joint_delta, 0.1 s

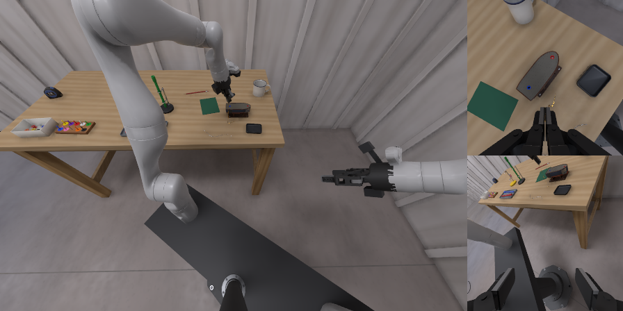R joints 1 9 -1 117 -52 65 79, 377 -97 1044, -1 72 -70, 80 -41 -43, 85. L joints -27 22 -15 91 0 51 34, 579 447 1010, 32 -3 -95, -32 -94 -8, 1. Camera 4 39 1496, 48 31 -82, 55 -84 0

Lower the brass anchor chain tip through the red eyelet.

R500500500500500500501500 L530485498458513548478499
